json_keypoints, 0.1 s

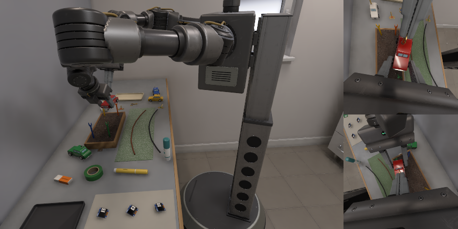R 513 244 231, -7 50 -86, 99 15 0, 0. L 499 295 169, 8 -56 -82, -99 -15 0, 45. Base. Camera -34 904 520, 32 -82 -48, -94 -34 -3
{"right": {"points": [521.8, 184.4, 335.2, 503.0, 242.4, 231.4, 522.9, 245.5, 231.5]}, "left": {"points": [488.9, 362.3, 268.0, 466.9, 289.8, 169.5, 530.8, 299.4, 169.4]}, "base": [0.0, 0.0, 0.000]}

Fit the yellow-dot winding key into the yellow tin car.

{"right": {"points": [521.6, 184.3, 335.2, 503.0, 242.4, 231.4, 522.8, 245.4, 231.5]}, "left": {"points": [488.8, 362.7, 268.4, 470.1, 290.6, 170.0, 527.5, 299.3, 169.9]}}
